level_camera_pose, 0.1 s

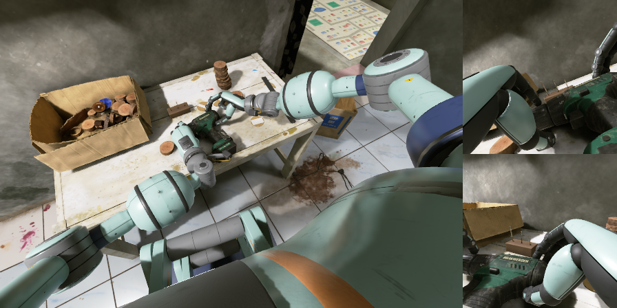R -64 560 516, -68 72 -13, -55 -38 75, 42, tips 17 13 124, 24 71 126, 6 70 125, -10 43 55. L -152 563 424, -22 76 62, 52 63 -58, 29, tips 15 -16 124, 15 -77 125, 7 -44 74, -10 -40 66. Camera 597, 0 85 52, 100 0 0
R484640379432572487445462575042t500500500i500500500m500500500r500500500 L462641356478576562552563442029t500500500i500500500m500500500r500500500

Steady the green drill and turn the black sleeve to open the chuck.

R484640379432572487446462575028t503528495i498486497m499486495r500499501 L462641357479576562552562441027i500504500r500500499
